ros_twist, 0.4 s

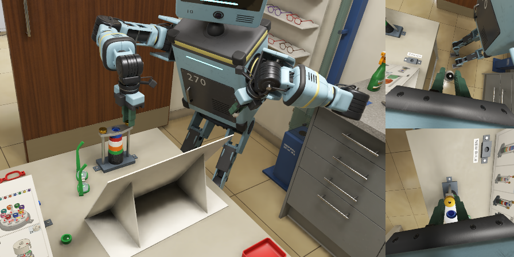R 540 -56 170, -1 0 -100, 24 97 0, 24. L 316 237 242, -20 -49 -85, -93 36 1, 23. Base. Camera 1400 677 888, -74 -41 -54, -55 83 12

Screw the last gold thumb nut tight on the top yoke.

right_twist: {linear: {x: 0.000, y: 0.002, z: 0.000}, angular: {x: -0.03, y: -0.01, z: -2.24}}
right_gripper: {position: 0.012}
left_twist: {linear: {x: 0.000, y: 0.000, z: 0.000}, angular: {x: 0.00, y: 0.00, z: 0.00}}
left_gripper: {position: 0.014}
cmd_vel: {linear: {x: 0.000, y: 0.000}, angular: {z: 0.000}}
